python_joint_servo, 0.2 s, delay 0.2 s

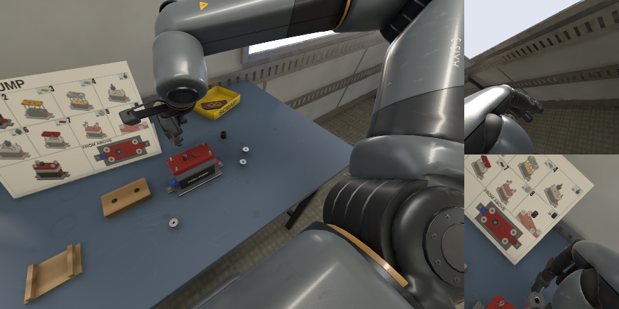R joints 122 77 -102 122 -94 63 -112, 474 -89 983, 0 -1 -100, 100 7 0, 6, tips 16 30 123, 25 61 125, 6 44 63, -14 42 57. L joints -35 59 64 135 61 -101 45, 312 566 1011, 0 1 -100, -70 -71 -1, 96, tips 17 13 122, 29 -106 123, 6 -107 125, -18 -107 121. Torso joints 531. Base. Camera 117 -41 1285, 57 -35 -74, -52 -85 0
right.servo_j([2.136, 1.349, -1.783, 2.137, -1.649, 1.103, -1.947])
right.gripper.move(0.006)
right.move_thumb(0.016, 0.030, 0.123)
right.move_index(0.025, 0.061, 0.125)
right.move_middle(0.006, 0.044, 0.063)
right.move_ring(-0.014, 0.042, 0.057)
left.servo_j([-0.617, 1.037, 1.124, 2.348, 1.057, -1.762, 0.778])
left.gripper.move(0.096)
left.move_thumb(0.017, 0.013, 0.122)
left.move_index(0.029, -0.106, 0.123)
left.move_middle(0.006, -0.107, 0.125)
left.move_ring(-0.018, -0.107, 0.121)
torso.move(0.531)
base.move(0.000, 0.000, 0.000)

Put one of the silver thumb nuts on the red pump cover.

right.servo_j([2.031, 1.356, -1.752, 2.126, -1.603, 0.905, -2.269])
right.gripper.move(0.000)
right.move_thumb(0.021, 0.048, 0.117)
right.move_index(0.024, 0.044, 0.118)
right.move_ring(-0.013, 0.042, 0.057)
left.servo_j([-0.616, 1.036, 1.125, 2.348, 1.057, -1.763, 0.778])
